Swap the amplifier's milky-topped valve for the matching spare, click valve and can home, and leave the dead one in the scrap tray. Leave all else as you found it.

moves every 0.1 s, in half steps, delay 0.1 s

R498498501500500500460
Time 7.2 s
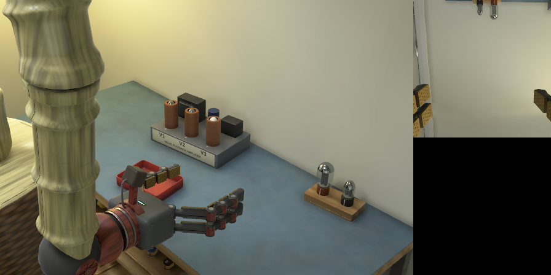C529 R498629449568507573426504568132e453520397

R499498508496494498460
R499500523492484496460
R502504546486470491500
R502510570478454487460
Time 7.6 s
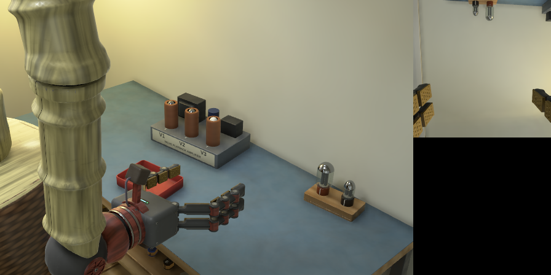C529 R498630455557510582418511556119e455519399

R504512586471444484460
R504512589470440483460
R500514587468440481460
R499514586468440481464
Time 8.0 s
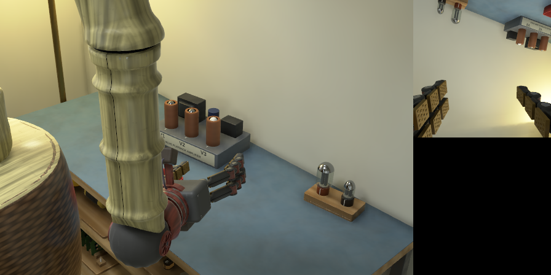C529 R499633471526521594406528520087e465515414

R498514584468440481500
R499514583468440481500
R498516584467442479500
R499516583466444478500
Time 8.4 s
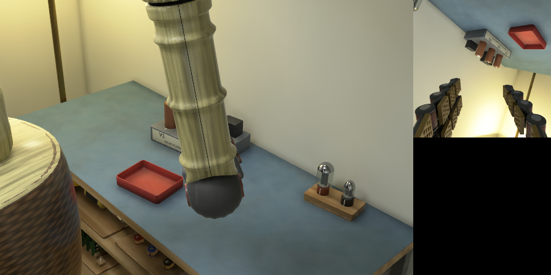C529 R499637488491541591412540473060e471510434

R498516584466444478500
R498514584465446476500
R496516585465446473500
R497518587466448471500
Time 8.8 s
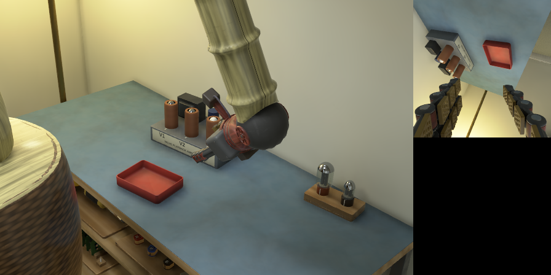C529 R499641505468564570438541433060e471504456

R498520588467448469500
R498518591468450467500
R498520594468452464500
R494520596471452461500
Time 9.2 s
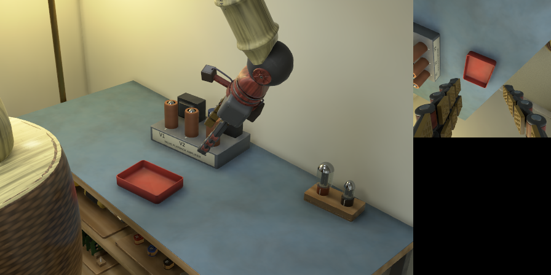C529 R499646523465585540476533409060e466500478

R495522601473452457500
R496524602478452454500
R493526605486454451500
R491528606493454450500
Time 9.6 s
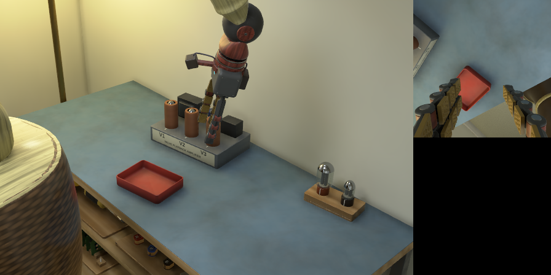C529 R498652547488598515521518404060e457500498

R489528610500454450500
R488532611506454451500
R485532614513454450500
R485532611519452451500
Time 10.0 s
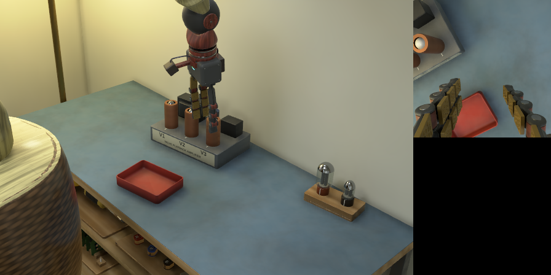C529 R496659571516597521555509417060e447503512

R484530609524452452500
R485530604528454454500
R483524585526462461500
R485516561520472473500
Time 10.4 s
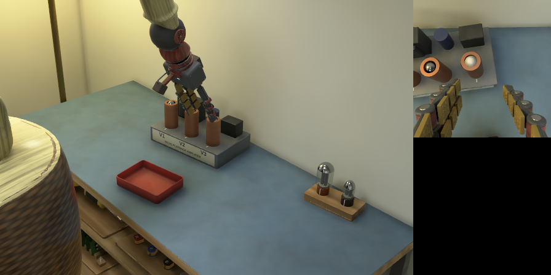C529 R492664589531586541577502436060e442511522

R493508530512484483500
R500502507
R504498495
hold
